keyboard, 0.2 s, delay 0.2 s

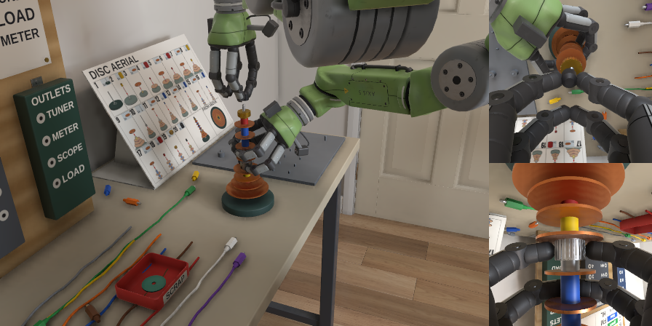R -33 415 861, -81 52 -29, 34 0 -94, 23, tips 19 -20 131, 18 20 131, -18 11 128, -18 -11 128. L -29 273 877, 0 100 0, -50 0 -87, 10, tips 19 11 147, 18 -15 147, -18 -6 146, -18 6 146. Base. Camera 520, -2 44 90, 100 4 0

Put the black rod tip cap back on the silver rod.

R> x1 L> a2 f5 x10
